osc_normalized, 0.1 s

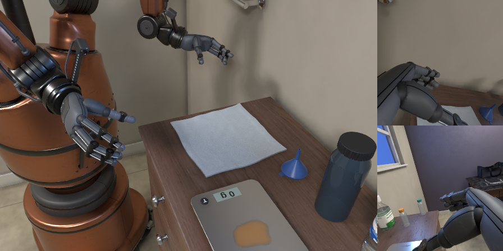R 501 -276 1117, 86 29 -42, 38 -91 17, 81, tips 13 -10 103, 18 89 104, 3 90 105, -11 90 102. L 487 182 1041, 77 -55 -33, -56 -83 9, 79, tips 13 10 103, 16 -89 104, 3 -73 104, -11 -78 103. Camera 768 -603 1442, -34 72 -61, 91 42 -1

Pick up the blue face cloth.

[0.000, 0.000, 0.000, 0.000, 0.000, 0.000, -1.00, 0.000, 0.000, 0.000, 0.000, 0.000, 0.000, 0.000, 0.000, 0.000, 0.000, 0.000, 0.000, 0.000, 0.000, 0.000, 0.000, 0.000, 0.000, -0.50, 0.000, 0.000, 0.000, 0.000, 0.000, 0.000, 0.005, 0.014, -0.042, -0.001, 0.009, -0.095]
